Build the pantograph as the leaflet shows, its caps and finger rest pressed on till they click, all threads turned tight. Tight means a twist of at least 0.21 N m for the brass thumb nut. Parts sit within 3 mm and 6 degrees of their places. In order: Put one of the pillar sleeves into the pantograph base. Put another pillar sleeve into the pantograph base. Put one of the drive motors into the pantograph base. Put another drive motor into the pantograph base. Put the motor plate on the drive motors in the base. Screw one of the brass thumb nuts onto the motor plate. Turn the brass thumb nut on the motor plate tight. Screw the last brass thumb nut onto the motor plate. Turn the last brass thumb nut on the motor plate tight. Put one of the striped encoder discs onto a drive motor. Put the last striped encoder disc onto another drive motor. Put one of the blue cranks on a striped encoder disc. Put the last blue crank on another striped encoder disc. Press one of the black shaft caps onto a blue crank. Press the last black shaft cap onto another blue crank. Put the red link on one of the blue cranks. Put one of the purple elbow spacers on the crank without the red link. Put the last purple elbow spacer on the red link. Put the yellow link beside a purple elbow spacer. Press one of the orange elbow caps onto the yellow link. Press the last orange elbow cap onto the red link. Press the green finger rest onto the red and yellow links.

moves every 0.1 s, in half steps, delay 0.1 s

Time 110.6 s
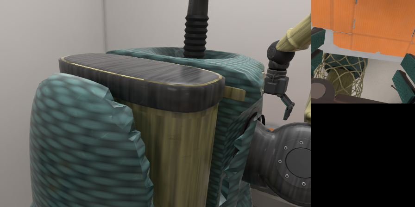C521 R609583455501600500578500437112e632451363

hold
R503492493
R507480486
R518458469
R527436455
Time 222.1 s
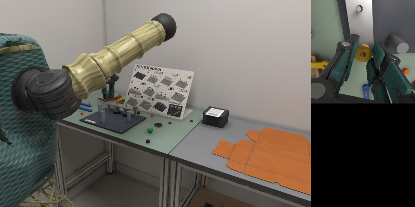C521 R433615591500600499421499439024e508510510

R500510500
R500510498
R500510498
R500506500
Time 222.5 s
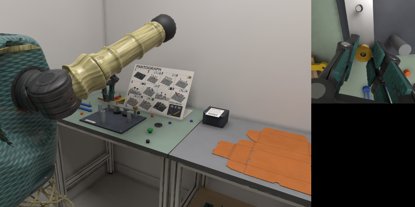C521 R433617591500600499421499439024e508511511

R500498500
hold
hold
hold
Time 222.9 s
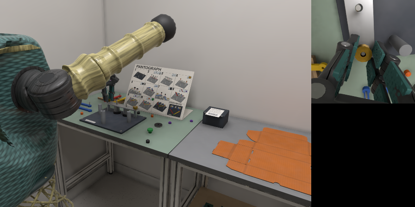C521 R432617591500600499421499439024e508511511

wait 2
R500500498500528498500
R500500498500560498500
R500500498500582498500e482474502
R500500498500596498500
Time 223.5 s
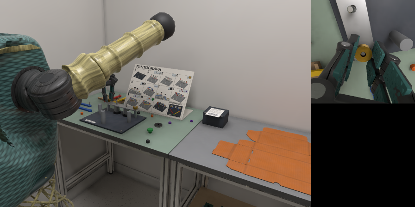C521 R432617591500600499413500451024e506509511

R502500498500604498500e474464502
R500500498500604498500
R500500500498606498500e468460503
R500500500498606498500
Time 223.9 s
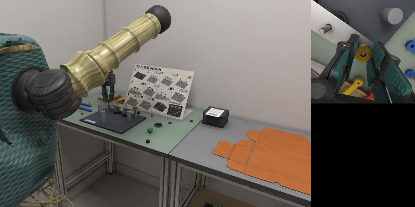C521 R432618591499600500405499530024e501502511

R500500500500604498500e460458503
R500500500499604496500
R500500500498606498500
R500500500498604498500e450456505
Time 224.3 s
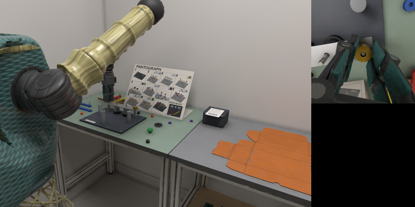C521 R432618591500600500454500589024e493492511

R502500500497604497500
R502500500497604497500e440458505
R502500500500604498500
R502500500500604498500
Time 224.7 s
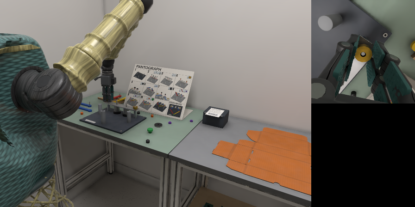C521 R432618591500600500530500595024e481483512

R502500500500604498500
R502500500499604496500e428464506
R502500500499604496500
R502500500500602498500
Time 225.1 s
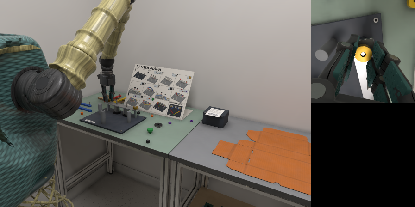C521 R432618591500600500589500546024e467475513

R502500500499602496500
R504500501499604496500
R504500501499604496500
R504500501499604496500
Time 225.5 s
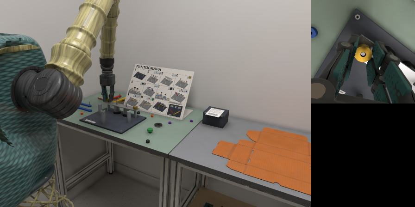C521 R432618591500600500595500470024e450469514

R504500501499604496500e415490505
R504500501499602496500
R504500501499598496500
R504500501497592497500e452500505
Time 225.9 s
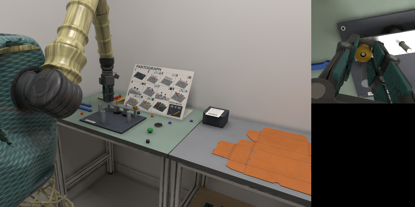C521 R432618591499600500555500416024e433466515

R504500501497590497500e484502504
R506500501500590498500e492500502
R506500501500590498500e498502502
R504500501500588498500e500502502
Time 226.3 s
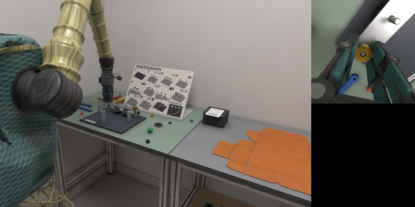C521 R432618591500600499487499401024e427466516

R504500501500586498500e498500500
R504500499500580498500e496500501
R504500499500566498500e502500500
R504500499500536498500
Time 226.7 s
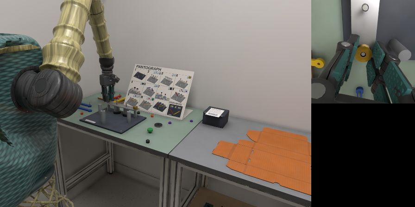C521 R432618591500600499424500435024e427466516

hold
hold
R500500500500500500500
hold
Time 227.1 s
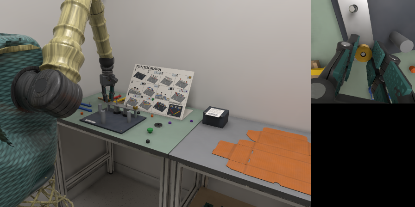C521 R432618591500600499415500448024e428466516

hold
hold
R500500500500500500500
hold
hold
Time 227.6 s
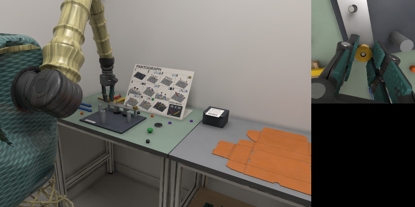C521 R432618591500600499414499449024e427466516

hold
R500500500500498500512
hold
hold
hold
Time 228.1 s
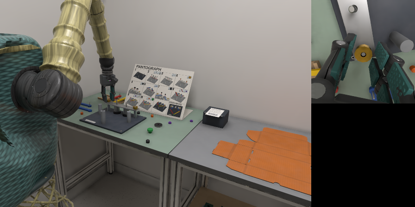C521 R432618591500600499414500449037e427466516

hold
R500500500500478498500
R500500500500450498500
R500500500498426500500
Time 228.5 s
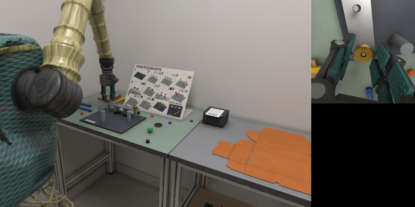C521 R432618591500600499418500443037e428466516

R502500500498408502500e579506496
R500502498500398502500
R500500498500396500500e583514496
R498500498500398500500
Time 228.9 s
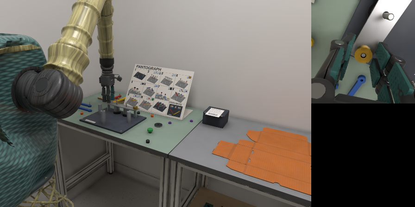C521 R432618591501600499479499402037e442468515

R498500502498398502500
R500500500498396502500
R500500500500396500500e579528495
R500500498500398500500
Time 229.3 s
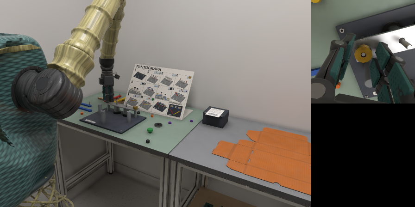C521 R432618591501600499546499411037e459472514

R500500500500398502500
R500500500500398502500e573540496
R500500500500396500500
R500500500500396500500e565544498
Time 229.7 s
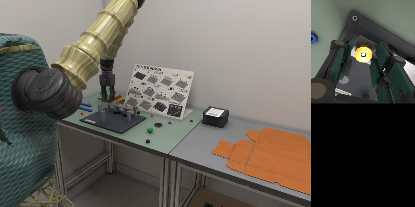C521 R432618591501600500598499479037e476480513

R498500500498398500500
R498500500498396500500e557546497
R498502498500396502500
R500502498500396502500e550546495
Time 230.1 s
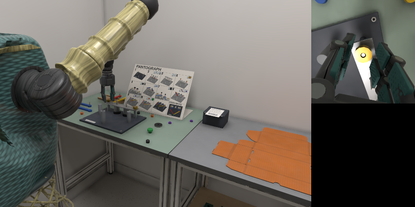C521 R432618591501600499584499554037e488489513

R500500500500398500500
R500500500500398500500e540542497
R498500500500396502500
R500500500500396502500e534542496
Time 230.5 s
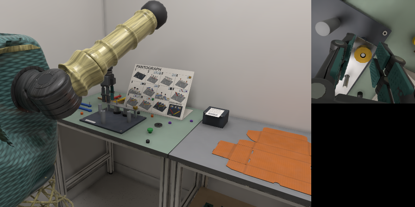C521 R432618591501600500522500598037e498498512

R500500500500396500500
R498500500500396500500e526538498
R498500500500396500500
R500500498500396502500e524538499
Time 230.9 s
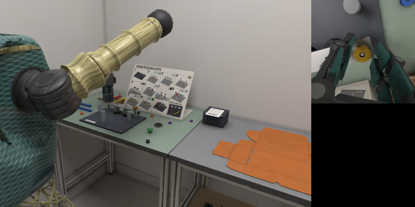C521 R432618591500600500446500584037e504507511

R500500500500396502500
R500500500500396500500e518534500
R498500500500396500500
R498500498498396500500e516532500
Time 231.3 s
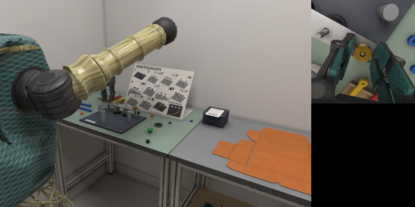C521 R432618591500600500402500522037e509514511

R500500500500398500500
R500500500500408502500e512524499
R498500500500422502500
R500500500500450500500
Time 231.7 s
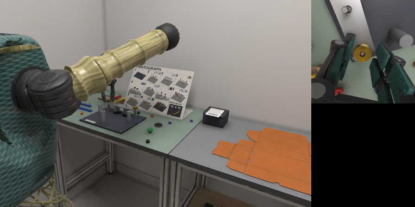C521 R432618591500600499412500452037e512520511

R500500498500480500500
hold
R500500500500500500463
hold
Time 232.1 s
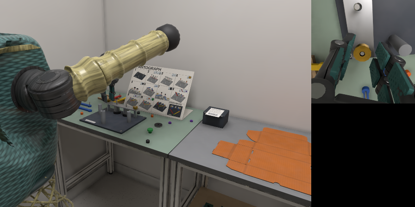C521 R432618591500600499421500439036e513521511

hold
hold
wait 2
R498500498500528500500e498500500
R498500498500560500500
